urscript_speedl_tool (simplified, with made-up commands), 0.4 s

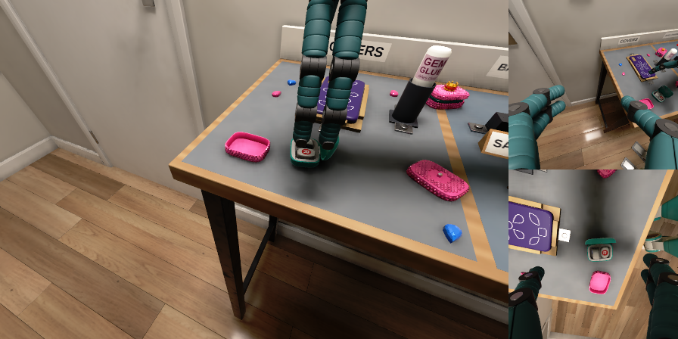R 65 110 231, -1 100 0, -15 0 -99, 126, tips 0 -75 145, 12 73 147, -12 73 147. L -235 -57 307, 51 64 58, 75 -1 -66, 75, tips 0 46 146, 12 -45 147, -12 -45 147. Base. Head -6 45. Camera 192, 0 70 71, 100 0 0

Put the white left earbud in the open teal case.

right: speedl(in_tool([0.000, 0.000, 0.000, 0.00, 0.00, 0.00]), a=5)
right: rq_move(47)
right: set_thumb([0.000, 0.040, 0.001])
right: set_index([0.000, -0.041, 0.000])
right: set_middle([0.000, -0.039, 0.000])
left: speedl(in_tool([0.000, 0.000, 0.000, 0.00, 0.00, 0.00]), a=5)
left: rq_move(103)
left: set_thumb([0.000, 0.000, 0.000])
left: set_index([0.000, 0.000, 0.000])
left: set_middle([0.000, 0.000, 0.000])
set_base([0.000, 0.000, 0.000])
set_head([0.00, 0.00])
